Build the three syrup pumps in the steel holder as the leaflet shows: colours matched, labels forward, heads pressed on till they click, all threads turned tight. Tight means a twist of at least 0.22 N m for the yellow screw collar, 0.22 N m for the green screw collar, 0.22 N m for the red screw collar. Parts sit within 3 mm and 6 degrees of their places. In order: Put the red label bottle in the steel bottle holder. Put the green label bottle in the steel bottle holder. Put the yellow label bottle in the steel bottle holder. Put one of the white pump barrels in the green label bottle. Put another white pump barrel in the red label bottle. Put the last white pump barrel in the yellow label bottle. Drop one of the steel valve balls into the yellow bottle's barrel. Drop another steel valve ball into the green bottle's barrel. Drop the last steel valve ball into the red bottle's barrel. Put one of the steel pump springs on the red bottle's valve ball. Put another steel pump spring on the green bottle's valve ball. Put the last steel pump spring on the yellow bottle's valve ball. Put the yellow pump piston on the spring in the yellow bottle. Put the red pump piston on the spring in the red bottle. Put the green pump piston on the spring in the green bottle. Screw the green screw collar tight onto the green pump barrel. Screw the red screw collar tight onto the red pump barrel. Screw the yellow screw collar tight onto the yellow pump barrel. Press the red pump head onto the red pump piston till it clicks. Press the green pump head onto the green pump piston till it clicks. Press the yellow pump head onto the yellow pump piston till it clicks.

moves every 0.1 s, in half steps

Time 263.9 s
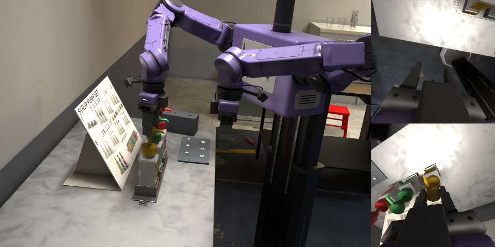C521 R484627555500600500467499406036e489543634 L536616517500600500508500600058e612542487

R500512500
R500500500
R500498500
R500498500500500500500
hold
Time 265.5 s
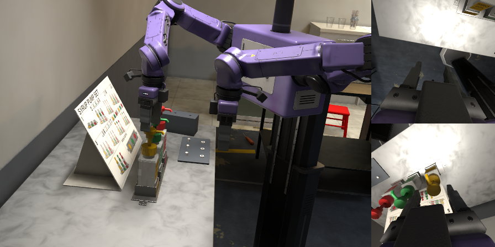C521 R484620556500600500467500406068e489541636 L536616517500600500508500600058e612542487

R532370552e515426565
R551376578e515424589
R567400605
R574422616
R567450607
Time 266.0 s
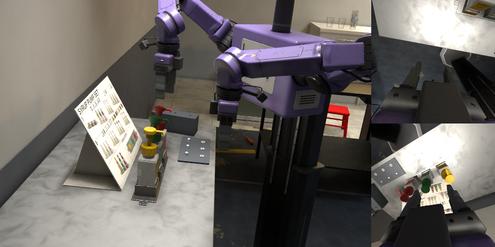C521 R494599572499600499467499406068e492527652 L536616517500600500508500600058e612542487

R553470586
R534486553
R518494529
hold
R502500504
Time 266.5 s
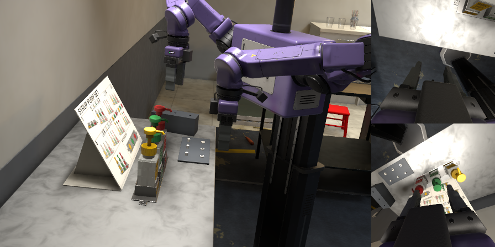C521 R500596581500600499467499406068e495523663 L536616517500600500508500600058e612542487

hold
hold
hold
hold
hold
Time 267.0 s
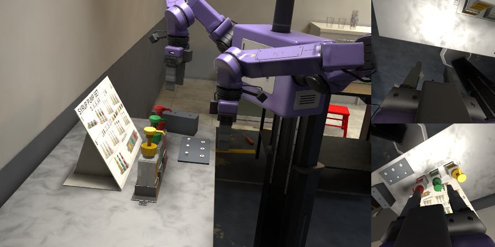C521 R500596581500600500467500406068e495523663 L536616517500600500508500600058e612542487

hold
hold
hold
hold
hold
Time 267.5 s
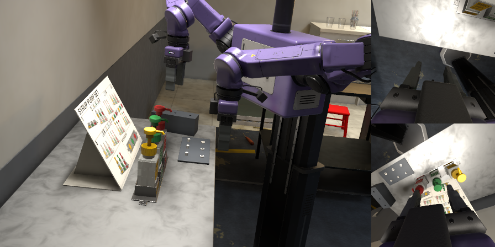C521 R500596581500600500467500406068e495523663 L536616517500600500508500600058e612542487

done
